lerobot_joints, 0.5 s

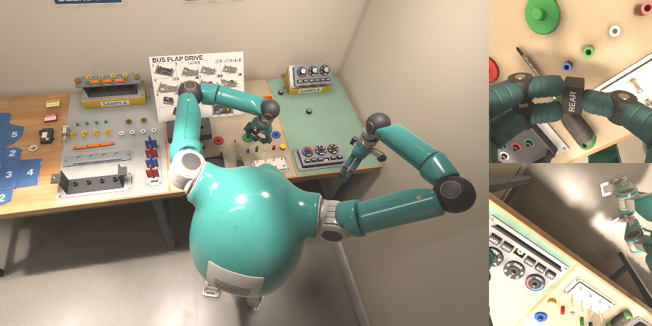R joints 2 132 20 126 -49 75 62, 291 -301 245, 0 0 -100, -93 36 0, 126, tips 0 -75 146, 12 74 147, -12 74 147. L joints 92 43 -72 114 -96 98 -16, 396 81 117, 14 16 -98, -25 -95 -19, 12, tips 0 16 129, 12 -13 130, -12 -13 130. Torso joints 485. Base. Camera -469 -20 1217, 55 9 -83, 27 -96 8
{"right_j1.pos": 2.4, "right_j2.pos": 132.2, "right_j3.pos": 19.7, "right_j4.pos": 126.4, "right_j5.pos": -48.9, "right_j6.pos": 74.8, "right_j7.pos": 62.2, "right_grip.pos": 100, "right_thumb_x.pos": 0.0, "right_thumb_y.pos": -74.9, "right_thumb_z.pos": 145.6, "right_index_x.pos": 11.5, "right_index_y.pos": 73.7, "right_index_z.pos": 146.7, "right_middle_x.pos": -11.5, "right_middle_y.pos": 73.7, "right_middle_z.pos": 146.7, "left_j1.pos": 92.0, "left_j2.pos": 43.1, "left_j3.pos": -72.2, "left_j4.pos": 114.2, "left_j5.pos": -96.3, "left_j6.pos": 98.4, "left_j7.pos": -15.8, "left_grip.pos": 9, "left_thumb_x.pos": 0.0, "left_thumb_y.pos": 16.3, "left_thumb_z.pos": 129.3, "left_index_x.pos": 11.5, "left_index_y.pos": -12.6, "left_index_z.pos": 130.4, "left_middle_x.pos": -11.5, "left_middle_y.pos": -12.6, "left_middle_z.pos": 130.2, "t1.pos": 484.5, "forward.pos": 0.0, "left.pos": 0.0, "turn_left.pos": 0.0}

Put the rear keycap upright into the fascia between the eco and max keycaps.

{"right_j1.pos": 2.1, "right_j2.pos": 132.7, "right_j3.pos": 20.1, "right_j4.pos": 126.4, "right_j5.pos": -48.6, "right_j6.pos": 74.6, "right_j7.pos": 62.3, "right_grip.pos": 100, "right_thumb_x.pos": 0.0, "right_thumb_y.pos": -74.9, "right_thumb_z.pos": 145.6, "right_index_x.pos": 11.5, "right_index_y.pos": 73.6, "right_index_z.pos": 146.8, "right_middle_x.pos": -11.5, "right_middle_y.pos": 73.6, "right_middle_z.pos": 146.8, "left_j1.pos": 91.9, "left_j2.pos": 43.4, "left_j3.pos": -72.2, "left_j4.pos": 114.5, "left_j5.pos": -96.4, "left_j6.pos": 98.2, "left_j7.pos": -15.8, "left_grip.pos": 0, "left_thumb_x.pos": 0.0, "left_thumb_y.pos": 12.2, "left_thumb_z.pos": 127.2, "left_index_x.pos": 11.5, "left_index_y.pos": -8.7, "left_index_z.pos": 128.6, "left_middle_x.pos": -11.5, "left_middle_y.pos": -9.0, "left_middle_z.pos": 129.1, "t1.pos": 484.6, "forward.pos": -0.6, "left.pos": -54.8, "turn_left.pos": -7.1}
